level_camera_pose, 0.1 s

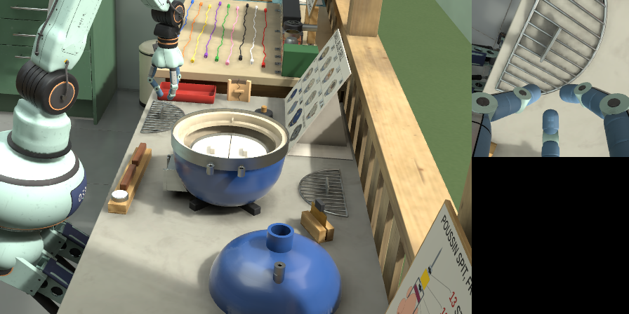R -163 799 1958, 0 100 -1, 100 0 -4, 24, tips 0 -20 146, 17 10 147, -17 10 146. Base. Camera 901, 3 46 89, 100 -6 0
R459700740500600499600500496024t500500500i500500500m500500500 B500500500

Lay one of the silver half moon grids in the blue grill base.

R455707748500600501600500496024
